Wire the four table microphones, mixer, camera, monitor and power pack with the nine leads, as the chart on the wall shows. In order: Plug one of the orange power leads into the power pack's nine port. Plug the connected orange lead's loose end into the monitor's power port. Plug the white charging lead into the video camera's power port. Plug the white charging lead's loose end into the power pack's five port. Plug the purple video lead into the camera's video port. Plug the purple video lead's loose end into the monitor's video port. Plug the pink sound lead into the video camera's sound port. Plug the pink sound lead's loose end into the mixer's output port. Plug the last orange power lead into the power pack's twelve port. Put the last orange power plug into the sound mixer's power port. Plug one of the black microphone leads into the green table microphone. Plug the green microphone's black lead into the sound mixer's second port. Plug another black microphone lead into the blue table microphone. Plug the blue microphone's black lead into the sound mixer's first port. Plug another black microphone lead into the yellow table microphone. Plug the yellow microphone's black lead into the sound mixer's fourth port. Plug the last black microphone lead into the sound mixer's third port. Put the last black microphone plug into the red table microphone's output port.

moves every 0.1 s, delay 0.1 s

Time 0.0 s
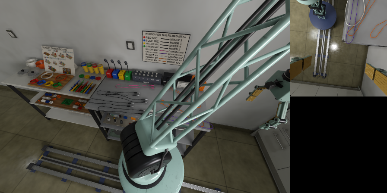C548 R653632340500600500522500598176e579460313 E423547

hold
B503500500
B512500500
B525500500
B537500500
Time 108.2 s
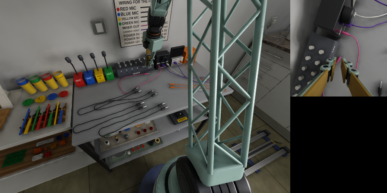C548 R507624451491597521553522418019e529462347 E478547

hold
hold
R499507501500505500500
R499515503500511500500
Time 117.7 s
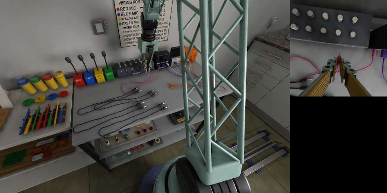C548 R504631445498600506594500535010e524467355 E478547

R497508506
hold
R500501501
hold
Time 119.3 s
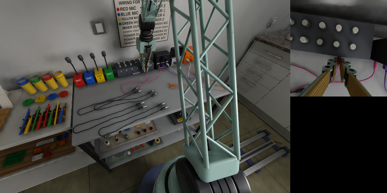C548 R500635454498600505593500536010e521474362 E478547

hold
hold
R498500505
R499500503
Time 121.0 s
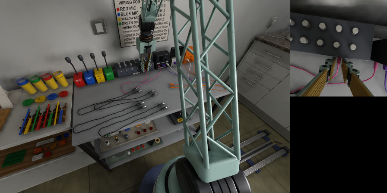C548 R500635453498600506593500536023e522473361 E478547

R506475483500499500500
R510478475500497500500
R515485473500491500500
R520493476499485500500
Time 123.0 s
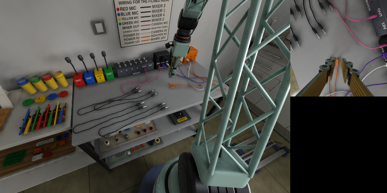C548 R549624420493600501508500600023e549455337 E478547

hold
hold
R502507500500500499500
R504515500
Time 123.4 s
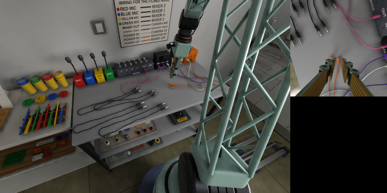C548 R550624419493600500506500600023e550455337 E478547

R506522500500499500500
R507525500
R506525500501499500500
R504523500
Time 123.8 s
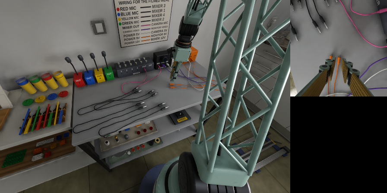C548 R552633419493600500504501600023e551459343 E478547

R503519500501499499500
R501516500
R500511499
R500508500
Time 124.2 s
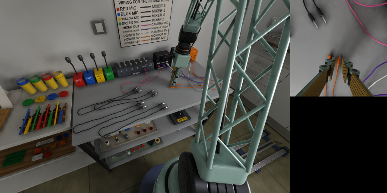C548 R553642419494600500503500600023e552463349 E478547

R500505501500500500500
hold
hold
R500502500500500500490
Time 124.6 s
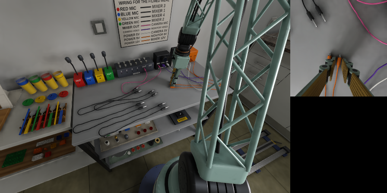C548 R553644419494600500503500600023e552464351 E478547

R500502500500500500490
R500502500500500500490
hold
R500501500500500501493
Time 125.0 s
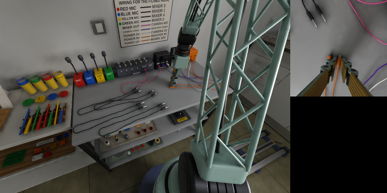C548 R553644419495600500503500600013e552464351 E478547

R500501500500500501493
R500501500500500500494
R500501500500500500494
R500501500500500500494
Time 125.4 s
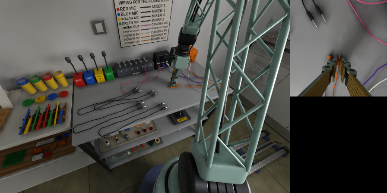C548 R553644419494600500503500600011e552464351 E478547

hold
hold
R500491500
R501480500
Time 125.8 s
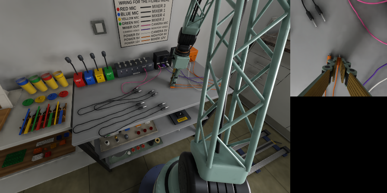C548 R553644419494600500503500600011e552464351 E478547

R504468503500505500500
R509464509500510500500
R521466518499514500500
R532473528499516500500
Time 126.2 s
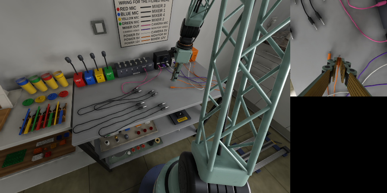C548 R555632421494600501511499599011e552459343 E478547

R539485534499517501500
R541494536500517500500
R542499537501517499500
R542501537501517498500
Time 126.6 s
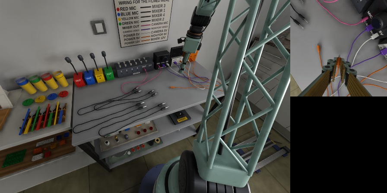C548 R571624434493600501535502594011e560462346 E478547

R542501536501517498500
R542502537502517498500
R542501537502517498500
R542501537502517498500
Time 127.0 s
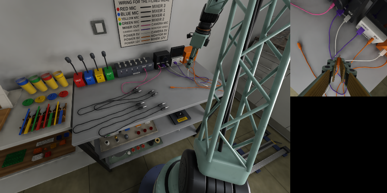C548 R589624450494600502558502582011e570470356 E478547

R543501536502517498500
R542502537502517499500
R541503537502517499500
R539505538502517498500
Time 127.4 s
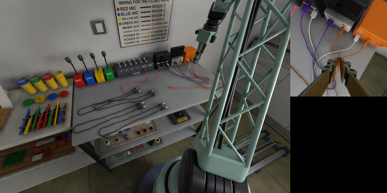C548 R607624466495600503577502564011e579480366 E478547

R533508538502516498500
R525512537502514498500
R516515534502512498500
R507516530502510498500
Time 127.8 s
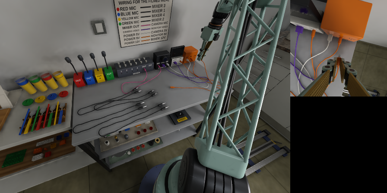C548 R621626482496600504590502545011e587494377 E478547

R501517524502506499500
R497515518
R496512513
R496508508
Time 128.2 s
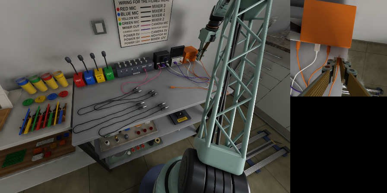C548 R623633493497600504593501536011e589505386 E478547

R498504504
hold
hold
hold
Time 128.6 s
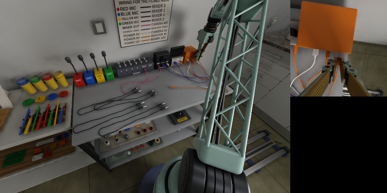C548 R622635495498600505593500536011e588506387 E478547

R499501503
R498501507
R497501508
R497500507
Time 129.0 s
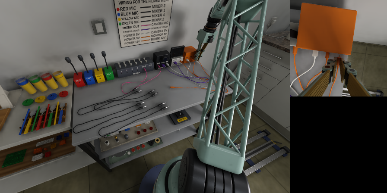C548 R621635496498600505593500536011e588508388 E478547

R497500507
R497500508
R496500509
R496501511
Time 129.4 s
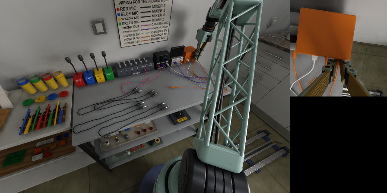C548 R620635499498600504593500536011e587510390 E478547

hold
R498501507
hold
hold
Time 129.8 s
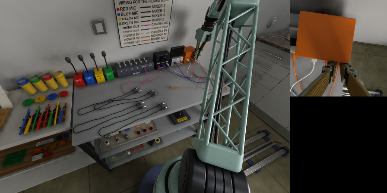C548 R620635501498600504593501536011e587512392 E478547

R499501503
R499501502
R500501501
R500500500
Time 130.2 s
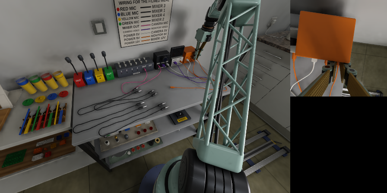C548 R620635501498600505593500536011e587511391 E478547

hold
R500500499
hold
hold
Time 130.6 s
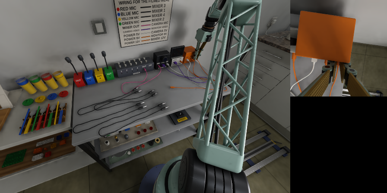C548 R620635500498600506593500536011e587511390 E478547

R500500499500500500513
hold
hold
hold
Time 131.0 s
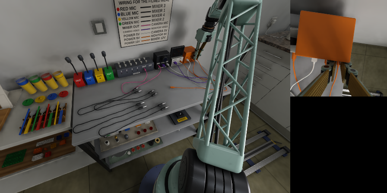C548 R620635500498600506593500536022e587510390 E478547

hold
hold
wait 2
R501491498
R502482494
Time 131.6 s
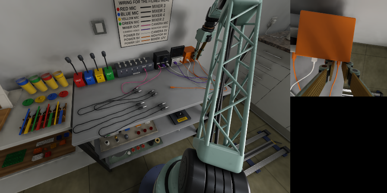C548 R620635500498600506593500536024e587510390 E478547

R506475483
R509477472500498500500
R501484460499492500500
R489492454499487500500
